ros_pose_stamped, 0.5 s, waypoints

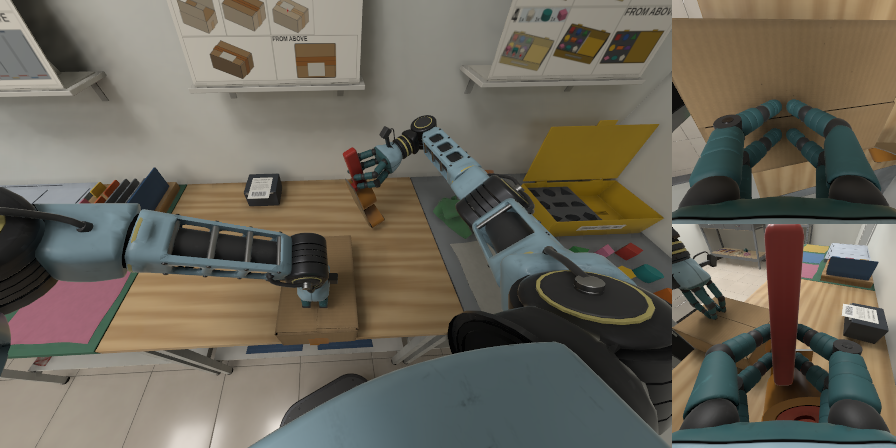R 549 -307 236, 2 92 -39, 100 -2 0, 15, tips 19 -16 129, 19 15 130, -19 15 130, -19 -17 131. L 343 -92 121, 18 -9 -98, 87 -44 20, 4, tips 19 10 132, 19 -10 131, -19 -10 131, -19 11 131. Base. Head -26 50. Camera 122 -35 642, 57 -28 -77, -44 -90 0
right_pose: {position: {x: 0.5494, y: -0.3068, z: 0.2356}, orientation: {x: -0.596, y: -0.583, z: -0.393, w: 0.388}}
right_gripper: {position: 0.0151}
right_thumb: {thumb_x: 0.0190, thumb_y: -0.0161, thumb_z: 0.1294}
right_index: {index_x: 0.0186, index_y: 0.0152, index_z: 0.1303}
right_middle: {middle_x: -0.0186, middle_y: 0.0148, middle_z: 0.1304}
right_ring: {ring_x: -0.0186, ring_y: -0.0166, ring_z: 0.1308}
left_pose: {position: {x: 0.3432, y: -0.0922, z: 0.1212}, orientation: {x: 0.848, y: 0.520, z: 0.054, w: 0.088}}
left_gripper: {position: 0.0041}
left_thumb: {thumb_x: 0.0186, thumb_y: 0.0102, thumb_z: 0.1315}
left_index: {index_x: 0.0186, index_y: -0.0102, index_z: 0.1310}
left_middle: {middle_x: -0.0186, middle_y: -0.0099, middle_z: 0.1311}
left_ring: {ring_x: -0.0186, ring_y: 0.0106, ring_z: 0.1315}
base: {forward: 0.0000, left: 0.0000, turn_left: 0.000}
head: {pan: -0.451, tilt: 0.880}

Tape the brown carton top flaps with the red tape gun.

right_pose: {position: {x: 0.5748, y: -0.2734, z: 0.2387}, orientation: {x: -0.637, y: -0.442, z: -0.449, w: 0.444}}
right_gripper: {position: 0.0005}
right_thumb: {thumb_x: 0.0188, thumb_y: 0.0076, thumb_z: 0.1176}
right_index: {index_x: 0.0186, index_y: -0.0209, index_z: 0.1069}
right_middle: {middle_x: -0.0186, middle_y: -0.0211, middle_z: 0.1061}
right_ring: {ring_x: -0.0186, ring_y: 0.0216, ring_z: 0.1063}
left_pose: {position: {x: 0.3446, y: -0.0922, z: 0.1153}, orientation: {x: 0.847, y: 0.521, z: 0.056, w: 0.088}}
left_gripper: {position: 0.0095}
left_thumb: {thumb_x: 0.0186, thumb_y: 0.0101, thumb_z: 0.1316}
left_index: {index_x: 0.0186, index_y: -0.0157, index_z: 0.1332}
left_middle: {middle_x: -0.0186, middle_y: -0.0179, middle_z: 0.1331}
left_ring: {ring_x: -0.0186, ring_y: 0.0104, ring_z: 0.1310}
